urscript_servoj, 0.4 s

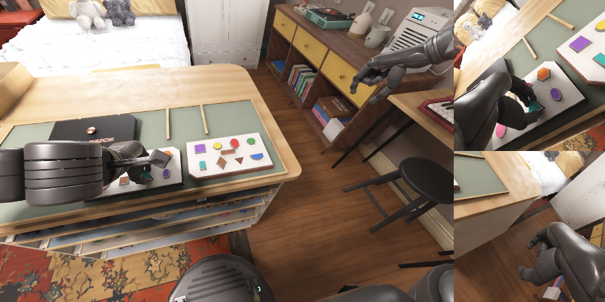R joints 76 82 -40 87 99 -82 -20, 474 -497 145, -1 0 -100, 90 43 -1, 24, tips 15 20 124, 15 74 126, 6 43 74, -10 40 66, -22 39 60. L joints 111 46 -98 140 58 -87 96, 400 126 36, 0 1 -100, -100 2 0, 15, tips 15 -29 125, 24 -62 125, 6 -57 126, -10 -43 56, -22 -42 50. Torso joints 185. Base. Camera 151 -20 418, 58 -16 -80, -22 -98 3
servoj([1.3339, 1.4333, -0.7063, 1.5201, 1.7230, -1.4398, -0.3578]) # right
rq_move(192) # right
set_thumb([0.015, 0.020, 0.124]) # right
set_index([0.015, 0.074, 0.126]) # right
set_middle([0.006, 0.043, 0.074]) # right
set_ring([-0.010, 0.040, 0.066]) # right
set_little([-0.022, 0.039, 0.060]) # right
servoj([1.9340, 0.7993, -1.7144, 2.4500, 1.0138, -1.5216, 1.6692]) # left
rq_move(215) # left
set_thumb([0.015, -0.029, 0.125]) # left
set_index([0.024, -0.062, 0.125]) # left
set_middle([0.006, -0.057, 0.126]) # left
set_ring([-0.010, -0.043, 0.056]) # left
set_little([-0.022, -0.042, 0.050]) # left
set_torso([0.185])
set_base([0.000, 0.000, 0.0000])

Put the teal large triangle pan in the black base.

rq_move(190) # right
set_ring([-0.010, 0.040, 0.065]) # right
set_little([-0.021, 0.039, 0.059]) # right
servoj([1.9378, 0.7938, -1.7093, 2.4437, 1.0244, -1.5287, 1.6724]) # left
rq_move(255) # left
set_thumb([0.015, -0.040, 0.122]) # left
set_index([0.023, -0.057, 0.125]) # left
set_middle([0.006, -0.052, 0.123]) # left
set_ring([-0.011, -0.042, 0.056]) # left
set_little([-0.021, -0.041, 0.051]) # left
set_base([0.000, 0.000, -0.0003])
